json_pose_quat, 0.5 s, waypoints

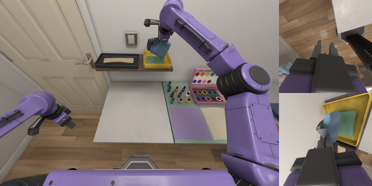R 732 -123 459, 70 -1 -71, -71 -1 -70, 8. L 326 379 183, 0 1 -100, -50 -87 0, 30. Base. Head 0 50. Camera 127 0 682, 64 0 -77, 0 -100 0
{"right": {"position": [0.732, -0.123, 0.459], "rotation": [0.266, -0.655, 0.652, -0.273], "gripper": 0.008}, "left": {"position": [0.326, 0.379, 0.183], "rotation": [0.003, -0.966, 0.258, 0.001], "gripper": 0.030}, "base": [0.000, 0.000, 0.000], "head": [-0.001, 0.872]}

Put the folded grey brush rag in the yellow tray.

{"right": {"position": [0.799, -0.121, 0.450], "rotation": [0.296, -0.645, 0.639, -0.296], "gripper": 0.005}}
